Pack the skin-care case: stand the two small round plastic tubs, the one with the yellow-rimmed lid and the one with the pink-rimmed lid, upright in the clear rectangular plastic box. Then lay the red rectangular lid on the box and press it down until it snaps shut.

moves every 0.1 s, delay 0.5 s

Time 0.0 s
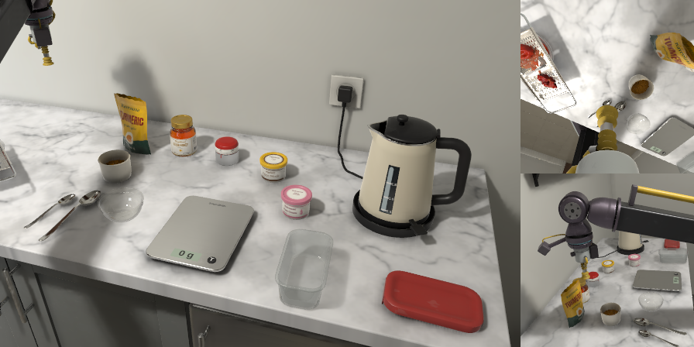C532 R379597532500600500589500546040e378555508

hold
R507502499500499500500
R519505498
R535509497500497500500
R548512496500496500500
R556514495500495500500
R558515494500495500500
R559515494500495500500
R559515495500495500500
R559515495500495500500
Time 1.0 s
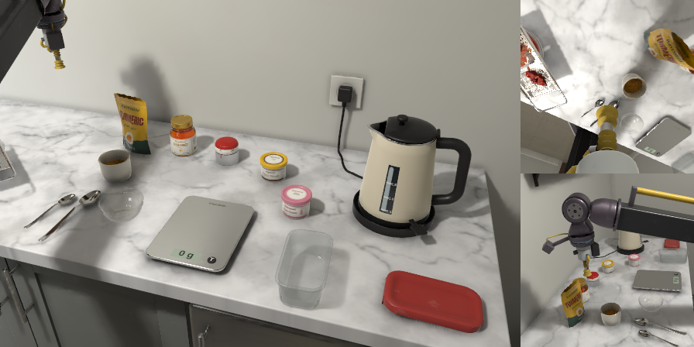C532 R390600531500600500587500549040e389558507

R558515495500495500500
R557514494500496499500
R559515494500496499500
R559515495500495500500
R559515495500495500500
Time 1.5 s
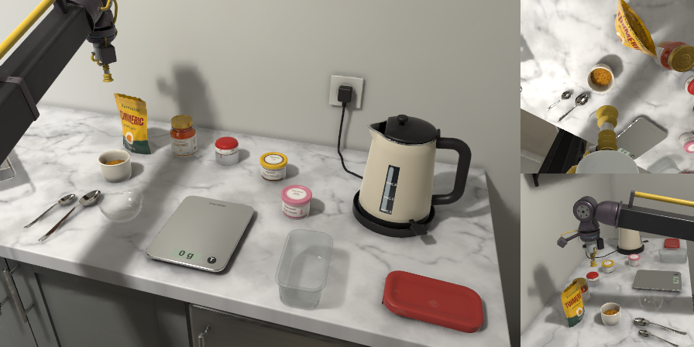C532 R419607528499600500583500556040e415565504

R559515495500495500500
R557515494500495499500
R557515494500495499500
R559515494500495500500
R559515495500495500500
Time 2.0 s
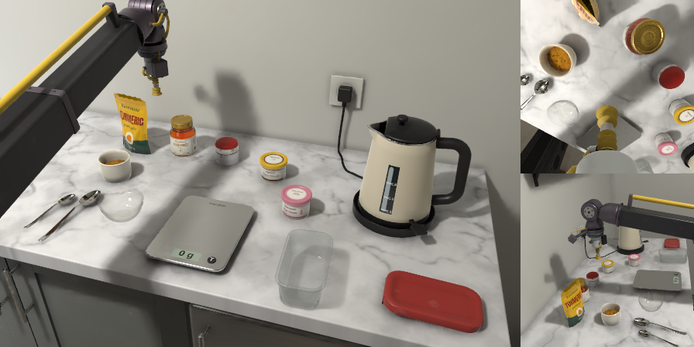C532 R447614525499600500578501563040e440571502

R558515495500495500500
R559515495500495499500
R559515494500495500500
R557517495500495500500
R555519495500496500500
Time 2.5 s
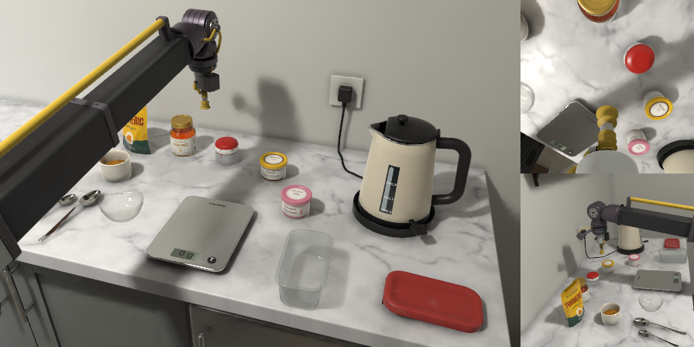C532 R476622522499600500572500569040e465577500

R545523496500496499500
R530525497500497499500
R514520498500498500500
R505510499500499500500
hold
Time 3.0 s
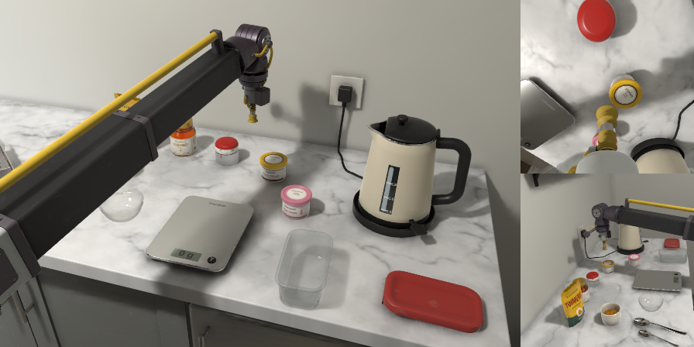C532 R503630519499600500566500575040e491584498

hold
hold
R499511500
R498523499500500500460
R498534499
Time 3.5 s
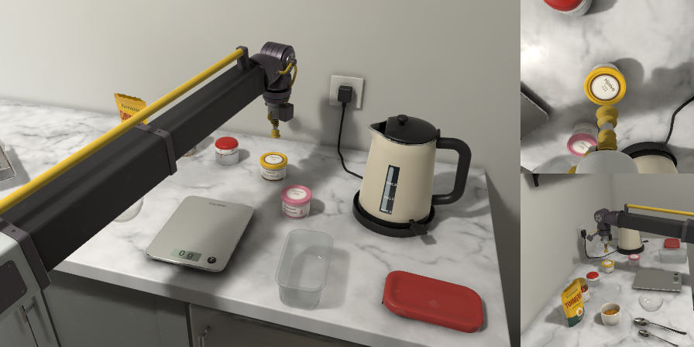C532 R512637518500600500564500577040e498591497

R498535499
R499529499
R499520500
R500509500
hold
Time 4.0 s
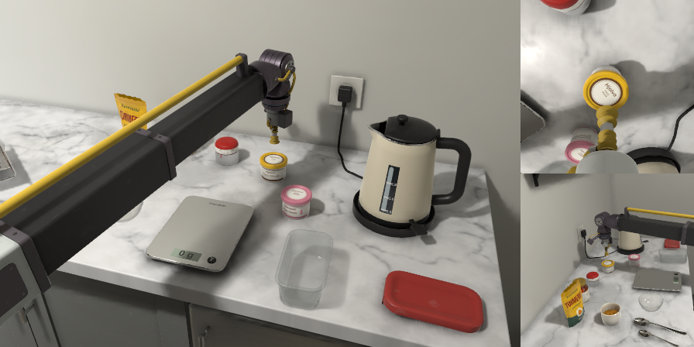C532 R511645518500600500564500577040e498598497

hold
R500490500
R500476500500499500500
R500458498500497500500
R501449493500496500500
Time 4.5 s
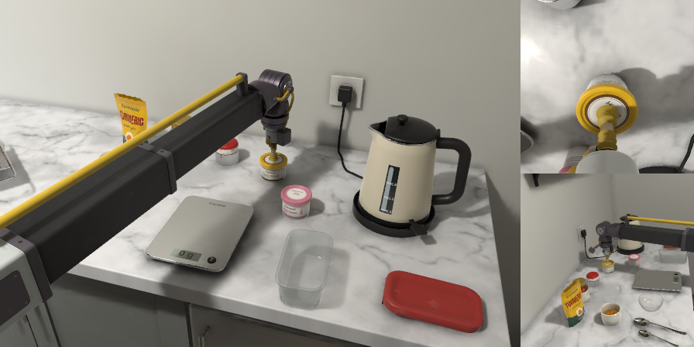C532 R511653518500600500564500577000e497606497

R503456476500495500500
R505470457500495500500
R506487443500495500500
R505495439500495500500
R506500439500495500500
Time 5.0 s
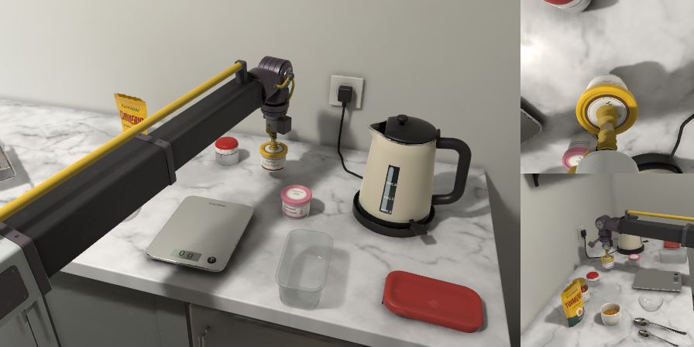C532 R511640517500600500562500579000e497594496

R506501439500495500500
R507501439500495500500
R506501439499495500500
R506501438499495500500
R506501438500495500500
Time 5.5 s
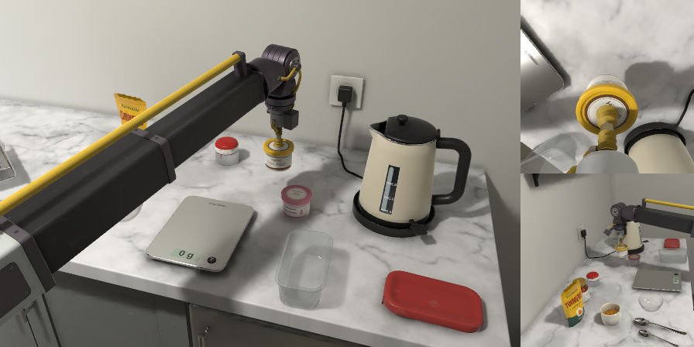C532 R513632492500600500555500584000e498587472

R506501439500495500500
R507501439500495500500
R507501439499495500500
R506501439500495500500
R506501439500495500500
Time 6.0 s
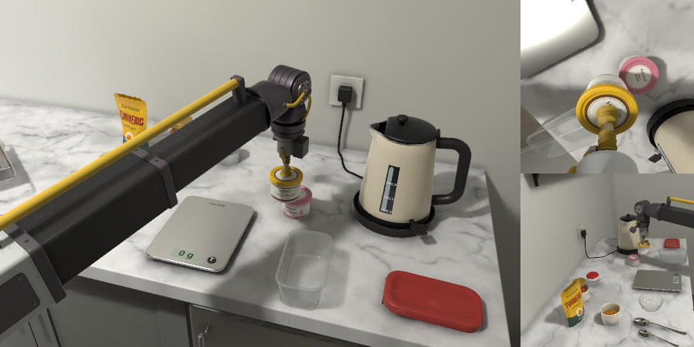C532 R516633462500600500547500588000e499588443

R506501440500495500500
R505500451499496500500
R503500463499497500500
R502500480
R501500492500499500500
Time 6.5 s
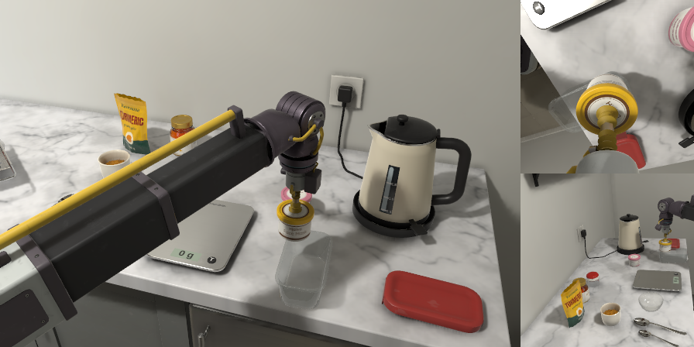C532 R519633432500600501540500592000e500589415

hold
hold
hold
hold
R501510500
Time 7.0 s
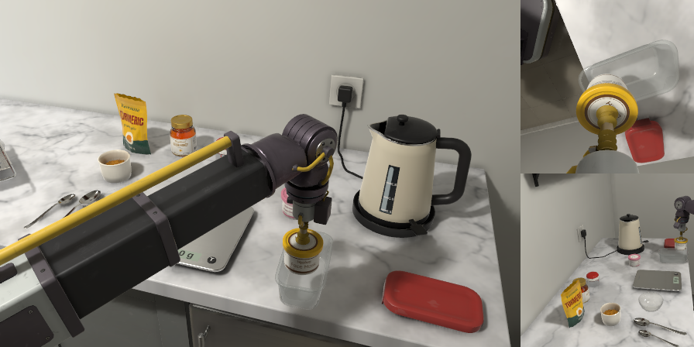C532 R520633416500600500536500593000e501589401

R501520500
R501530500
R501533500
R500532500
R500527500
R500519500
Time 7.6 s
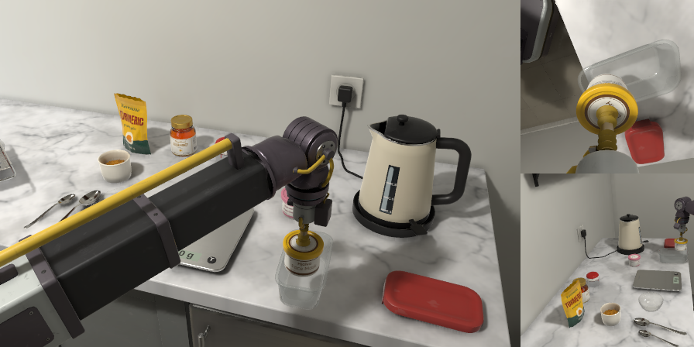C532 R520637416500600500535500594000e501592401

R500513500500500499530
R500506500
R500502500500500500500
R500501500
hold
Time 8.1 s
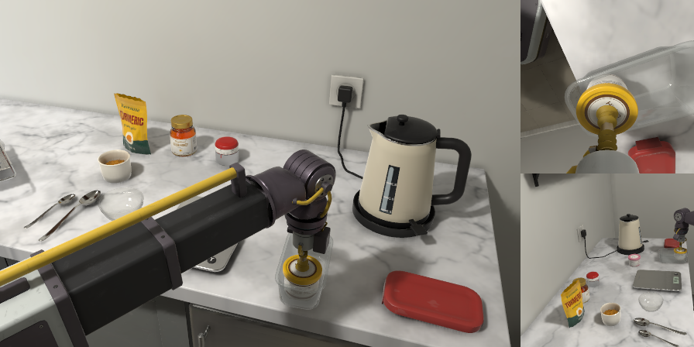C532 R521651416500600500535500594000e501604401

hold
hold
hold
R500490500
R500479502
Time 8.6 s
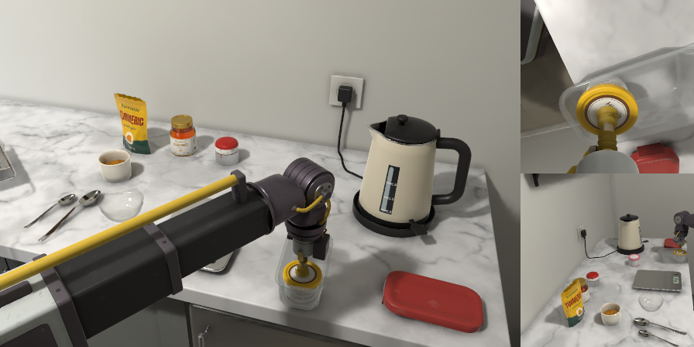C532 R521652416500600500535500594040e501605401

R500466508
R500461518
R501469534
R501484547
R501496555
R501499557
R501500557
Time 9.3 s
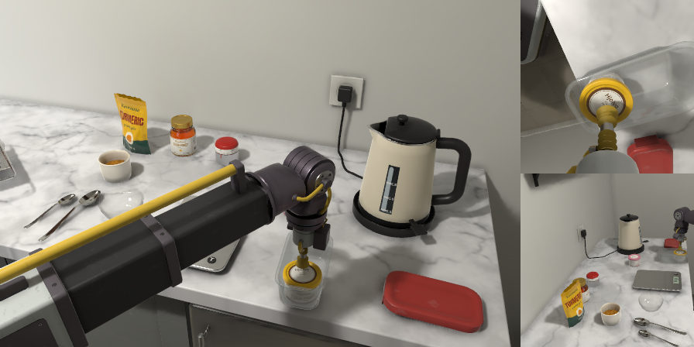C532 R521643418500600500535500594040e501596404

R501500557
R501500556
R501500556
R501500556
R501499554
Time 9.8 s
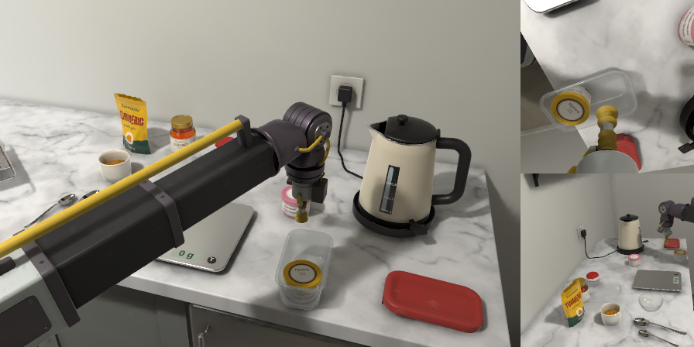C532 R521637441500600500535500594040e503592427

R501499544
R501500532
R500500518
hold
hold
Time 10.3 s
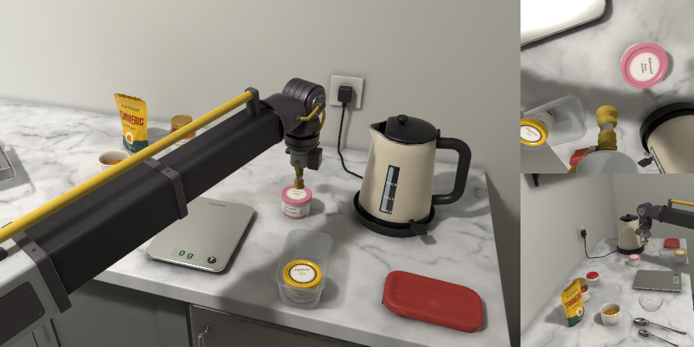C532 R522637469500600500535500594040e506592453

hold
hold
R500512500
R501524499500500500460
R501535500
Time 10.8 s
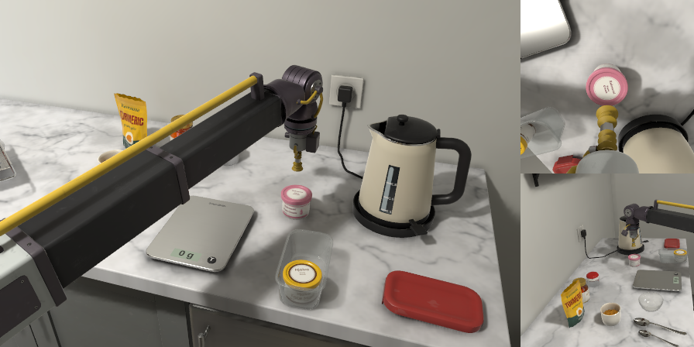C532 R522637480500600500535500594040e506591461

R500536500
R499529500
R500520500
R500509500
hold
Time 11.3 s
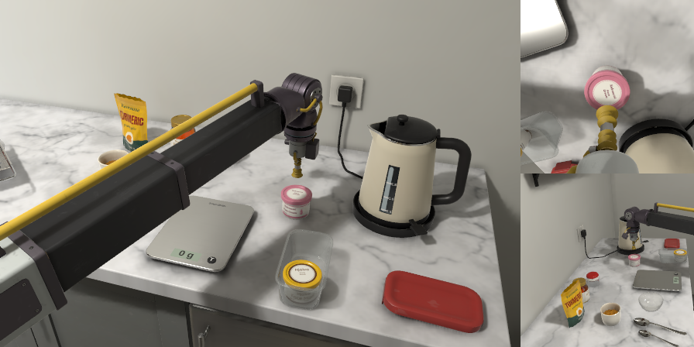C532 R523645480500600500535500594040e507598461

R500502500
hold
hold
R500492500
R500480500
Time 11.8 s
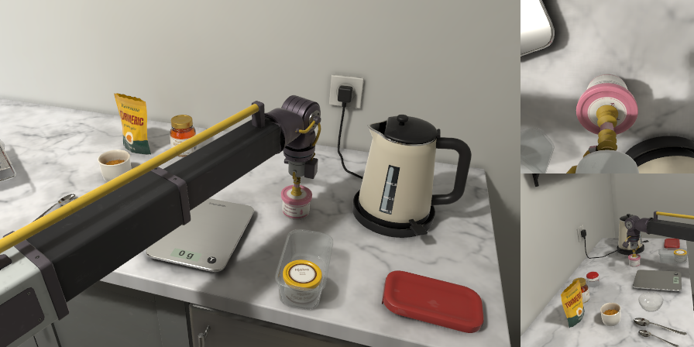C532 R523653480500600500535500594000e506606461

R500463499
R500452496
R501454483
R502465468
R503482453
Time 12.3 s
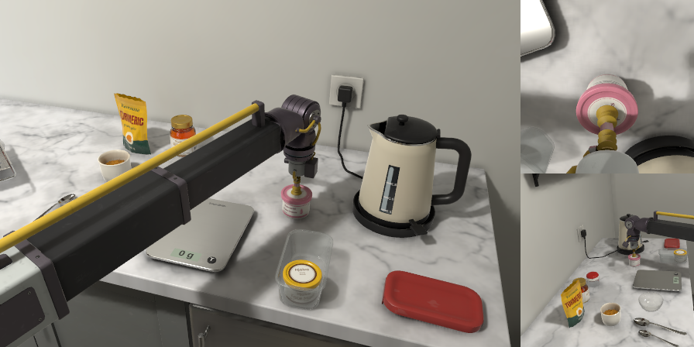C532 R523650480500600500535500594000e506603461

R504493447
R504501444
R504501445
R503501445
R504501448
